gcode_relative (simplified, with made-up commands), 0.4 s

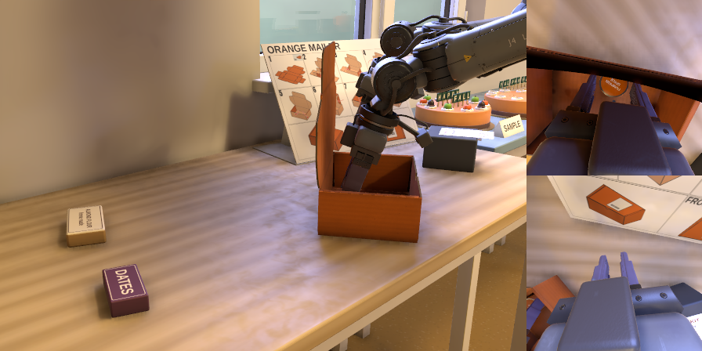R 334 -46 870, 37 1 -93, 2 -100 0, 24. L 219 222 816, 28 14 -95, 43 -90 -1, 63. Base. Camera -204 1041 1133, 57 -76 -30, -80 -60 0

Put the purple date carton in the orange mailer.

T2 G91 G1 X-13.5 Y22.0 Z73.2 A-0.4 B0.3 C-1.5 S71.2
